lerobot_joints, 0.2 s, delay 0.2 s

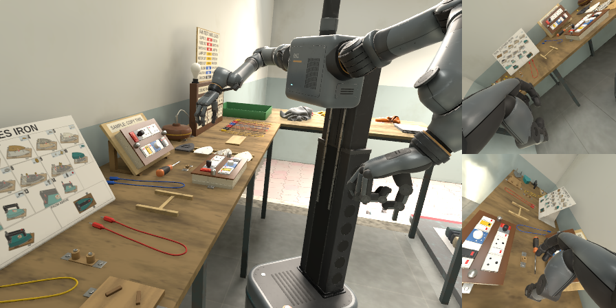R joints -28 91 1 141 54 -37 26, 420 -270 192, 1 0 -100, 86 50 1, 60, tips 16 8 123, 27 85 125, 6 85 125, -13 40 67. L joints 52 118 -90 87 164 -54 -94, 349 608 201, 0 -1 -100, -77 64 0, 11, tips 17 -27 108, 26 -66 109, 6 -44 75, -13 -40 67. Torso joints 759. Base. Camera 818 999 463, -36 -88 -30, -93 36 6
{"right_j1.pos": -28.0, "right_j2.pos": 90.7, "right_j3.pos": 0.6, "right_j4.pos": 141.5, "right_j5.pos": 54.2, "right_j6.pos": -37.0, "right_j7.pos": 26.0, "right_grip.pos": 63, "right_thumb_x.pos": 16.2, "right_thumb_y.pos": 8.1, "right_thumb_z.pos": 123.3, "right_index_x.pos": 27.0, "right_index_y.pos": 84.6, "right_index_z.pos": 124.6, "right_middle_x.pos": 5.6, "right_middle_y.pos": 84.7, "right_middle_z.pos": 124.6, "right_ring_x.pos": -13.1, "right_ring_y.pos": 40.2, "right_ring_z.pos": 66.7, "left_j1.pos": 51.9, "left_j2.pos": 118.1, "left_j3.pos": -90.3, "left_j4.pos": 86.6, "left_j5.pos": 164.3, "left_j6.pos": -53.9, "left_j7.pos": -93.6, "left_grip.pos": 11, "left_thumb_x.pos": 17.3, "left_thumb_y.pos": -27.4, "left_thumb_z.pos": 107.5, "left_index_x.pos": 25.7, "left_index_y.pos": -65.5, "left_index_z.pos": 108.7, "left_middle_x.pos": 5.6, "left_middle_y.pos": -43.9, "left_middle_z.pos": 74.7, "left_ring_x.pos": -13.1, "left_ring_y.pos": -40.2, "left_ring_z.pos": 66.6, "t1.pos": 759.1, "forward.pos": 0.0, "left.pos": 0.0, "turn_left.pos": 0.0}

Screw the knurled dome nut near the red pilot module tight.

{"done": true}
